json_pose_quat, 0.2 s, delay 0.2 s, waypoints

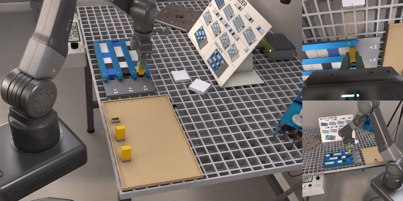R 547 70 933, 0 0 -100, -45 -90 0, 15. Camera -274 -863 1771, 53 56 -63, 76 -65 6
{"arm": {"position": [0.547, 0.070, 0.933], "rotation": [0.002, 0.974, -0.229, 0.000], "gripper": 0.015}}

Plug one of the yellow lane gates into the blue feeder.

{"arm": {"position": [0.546, 0.070, 0.924], "rotation": [-0.003, 0.974, -0.229, 0.002], "gripper": 0.000}}
